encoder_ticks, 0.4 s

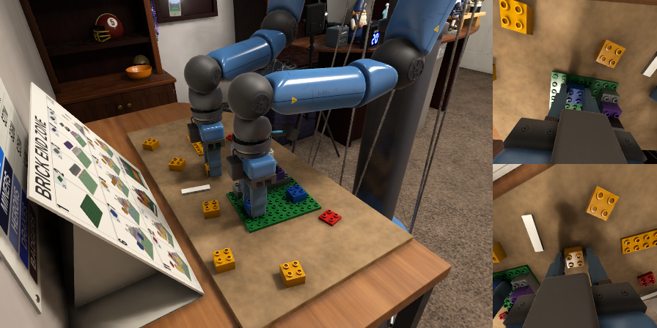R joints -25 23 67 0 -91 38, 529 -3 30, 0 0 -100, -22 -98 0, 43. L joints -5 15 82 0 -96 -3, 526 180 37, 0 0 -100, -13 -99 0, 30. Torso joints 740. Base. Camera 776 605 446, -41 -74 -54, -86 51 -4
1759,2315,2814,2047,1016,2478,43,1995,2214,2977,2046,954,2017,30,740,0,0,2048

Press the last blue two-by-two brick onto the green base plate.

1759,2314,2814,2047,1017,2478,3,1995,2214,2978,2046,953,2017,42,740,0,0,2048
